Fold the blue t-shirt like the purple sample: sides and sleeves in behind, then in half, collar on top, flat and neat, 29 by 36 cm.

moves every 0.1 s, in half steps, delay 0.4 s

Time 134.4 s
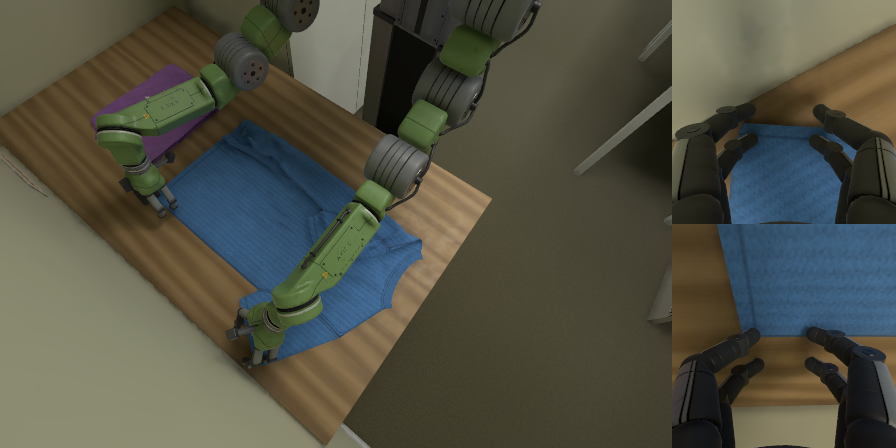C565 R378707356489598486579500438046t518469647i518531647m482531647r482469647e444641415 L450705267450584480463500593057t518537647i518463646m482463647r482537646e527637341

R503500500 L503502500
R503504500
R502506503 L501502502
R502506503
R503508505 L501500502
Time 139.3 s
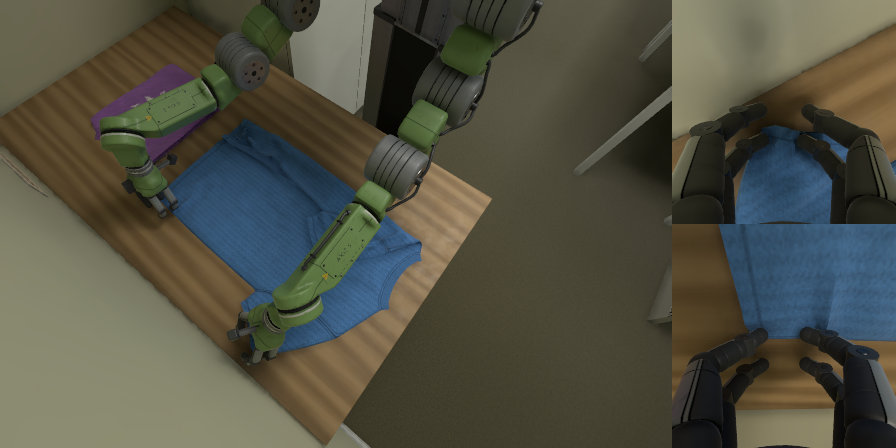C565 R379708356489598486579500438032t519477646i518524646m482525647r482475647e444641415 L450706267449584480463500593033t518525647i518475647m482476647r482523646e527636340

R503504500t500509498i500489497m500490497r500510497 Lt500495499i500506499m500507499r500494499
R503504500t500503500i500497500m500497500r500503500 Lt500498500i500501500m500501500r500500501
R503506500t500501501i500500501m500500501r500500501 Lt500495498i500507498m500507498r500493498
Rt500500502i500502502m500502502r500498502 L501504502t500502501i500498501m500497501r500503501
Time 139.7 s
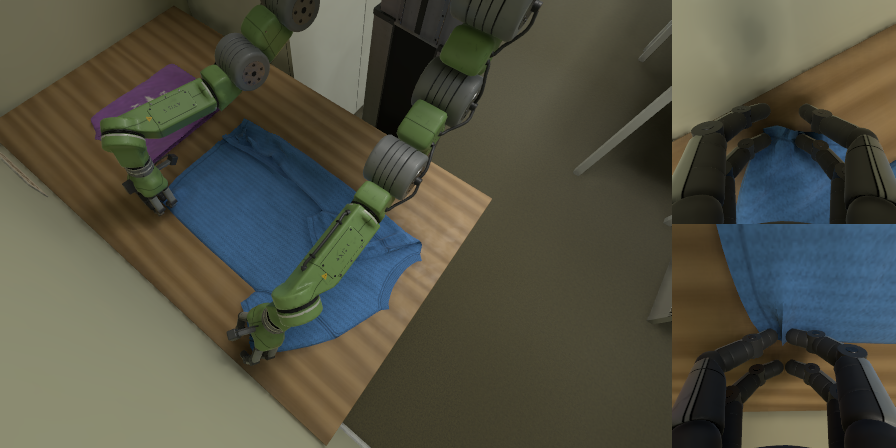C565 R379709356489598486579500438001t518489642i518506641m482506641r482494641e445642415 L450706267450584480463500593028t518523647i518478646m482478646r482521646e527637340

R504508502t500498502i500503502m500503502r500497502
Ri500503502m500504502r500497502 L501504502t500500501i500498501m500498501r500502501
R504510499t500496502i500504502m500505502r500496502 Lt500496499i500505499m500505499r500496499
Rt500493502i500507502m500507502r500493502 L501506502t500498500i500501500m500500501r500500501
Rt500492503i500509503m500508502r500491502 Lr500501501
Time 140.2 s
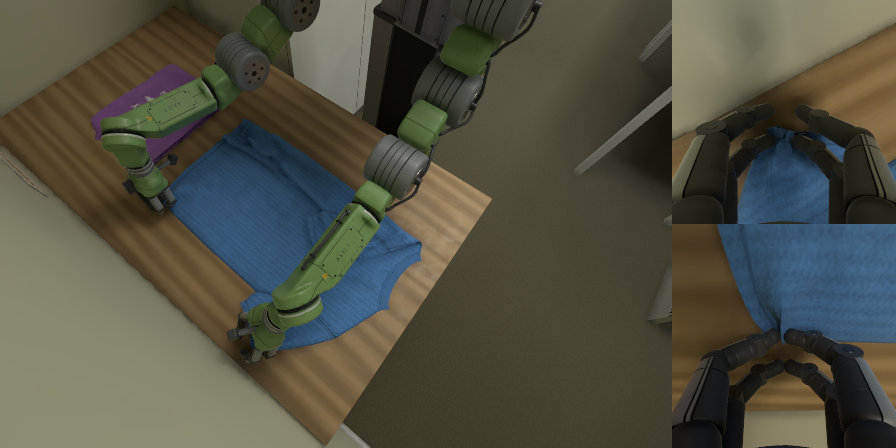C565 R379709356489598486579500438002t519490644i518508643m482508643r482492644e445642415 L450706267449584480463500593023t518520646i518481646m482481646r482518646e527636340

Rt500491503i500509503m500507502 L501506502m500497501
Rt500491503i500509503 Lt500501500
R502510503m500500501r500500501 Lt500498500i500501500m500499501r500500501
R502510503t500493503i500507503m500499500r500501500 Lt500495498i500506498m500505498r500496499
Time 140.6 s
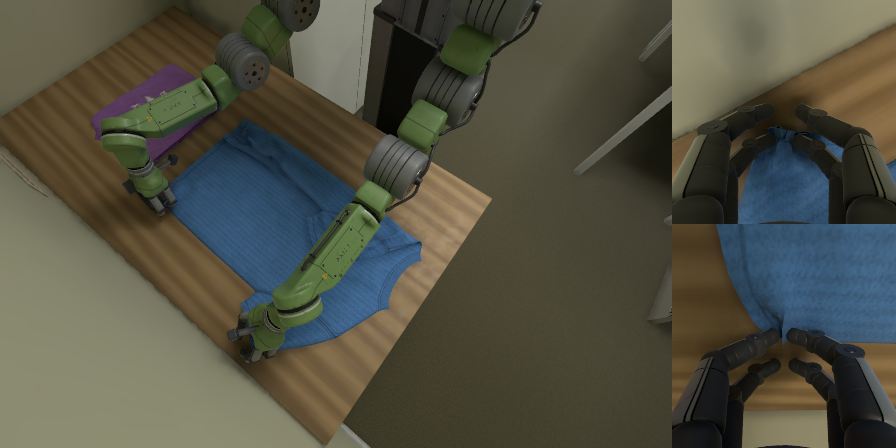C565 R379709356489598486579500438008t519488644i518512644m482515646r482486646e445642415 L450706267449584480463500593020t518518646i518482646m482483646r482518646e527636340

R504510502t500499501i500499500m500493498r500506498 Lt500498500i500501500m500500501r500500501
Rt500506499i500490497m500487495r500513495 Lt500495498i500507498m500507498r500493498
R504510502t500512495i500481492m500479491r500520491 Lt500490496i500514494m500515494r500485494
Rt500520491i500472485m500472485r500528485 Lt500501501i500499501m500499501r500501501
